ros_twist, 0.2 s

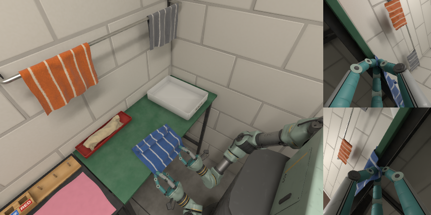R 507 -99 779, 88 0 47, 47 0 -88, 0, tips 0 -8 147, 5 4 148, -5 4 147. L 503 96 806, 88 0 47, -47 0 88, 0, tips 0 8 148, 6 -4 148, -5 -5 148. Base. Camera 255 346 1625, 45 -53 -72, -78 -62 -3

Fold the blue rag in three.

right_twist: {linear: {x: -0.003, y: -0.004, z: 0.045}, angular: {x: -0.01, y: 0.25, z: 0.04}}
right_gripper: {position: 0.050}
right_thumb: {thumb_x: 0.000, thumb_y: 0.000, thumb_z: 0.000}
right_index: {index_x: 0.000, index_y: 0.000, index_z: 0.000}
right_middle: {middle_x: 0.000, middle_y: 0.000, middle_z: 0.000}
left_twist: {linear: {x: -0.001, y: 0.001, z: 0.027}, angular: {x: 0.00, y: 0.24, z: -0.01}}
left_gripper: {position: 0.052}
left_thumb: {thumb_x: 0.000, thumb_y: 0.000, thumb_z: 0.000}
left_index: {index_x: 0.000, index_y: 0.000, index_z: 0.000}
left_middle: {middle_x: 0.000, middle_y: 0.000, middle_z: 0.000}
cmd_vel: {linear: {x: 0.000, y: 0.000}, angular: {z: 0.00}}
